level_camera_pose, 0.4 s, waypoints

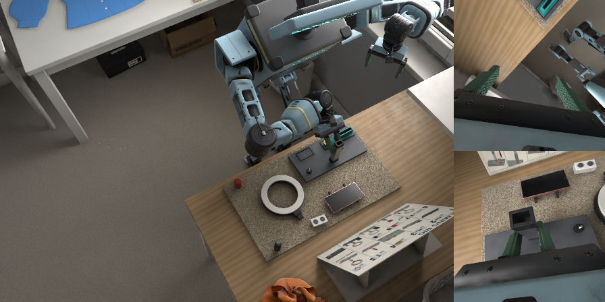R 353 1402 826, 33 71 -62, -88 0 -47, 29. L 531 1227 1073, 0 100 0, -85 0 53, 110. Base. Camera 2267, -5 86 51, 100 5 0
R588851456533571438412500453029 L633807518500600500415500553110 B500500500

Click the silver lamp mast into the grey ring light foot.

R588850457534571438412500452044 L633807518500600500415500552110
